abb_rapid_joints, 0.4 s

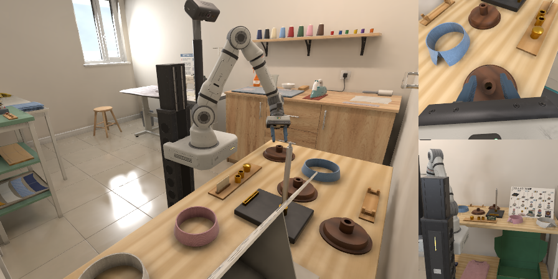R joints -44 22 130 -57 56 146, 425 138 86, 38 -60 -70, -84 -54 0, 47. Torso joints 404. Base. Camera 774 -897 500, -56 74 -36, 80 59 -3
MoveAbsJ [-44.1,21.6,130.2,-56.5,56.4,145.9], vmax, fine, tool0;
g_MoveTo 46.6;
Set_torso [403.7];
Set_base [0.0,0.0,0.0];

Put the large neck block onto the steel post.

MoveAbsJ [-44.0,24.0,130.4,-58.0,54.9,148.6], vmax, fine, tool0;
Set_base [0.2,0.0,0.0];
